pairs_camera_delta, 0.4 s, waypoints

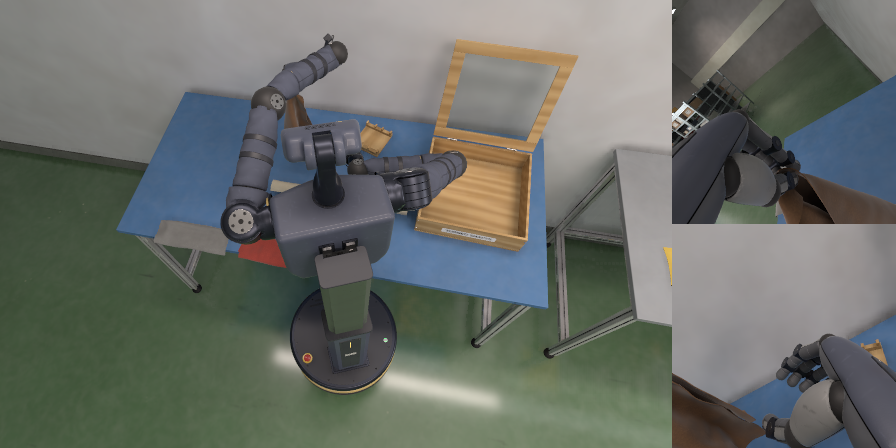R -9 -330 1541, -73 -34 59, 61 -71 35, 40, tips 15 20 124, 21 74 125, 4 75 125, -13 75 121, -27 77 109. L -159 -462 1430, -31 47 83, 95 16 27, 0, tips 15 -40 124, 24 -51 126, 4 -48 125, -12 -47 122, -28 -49 110. Base. Camera 2341, -4 -47 -88

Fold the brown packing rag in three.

R: grip=-1 thumb thumb_x=+0 thumb_y=+0 thumb_z=+0 middle middle_x=+0 middle_y=+0 middle_z=-1 little little_x=+0 little_y=+0 little_z=+0 | L: position x=+0 y=+0 z=+0 thumb thumb_x=+2 thumb_y=-18 thumb_z=-7 index index_x=-3 index_y=+12 index_z=-5 middle middle_x=+1 middle_y=+4 middle_z=-2
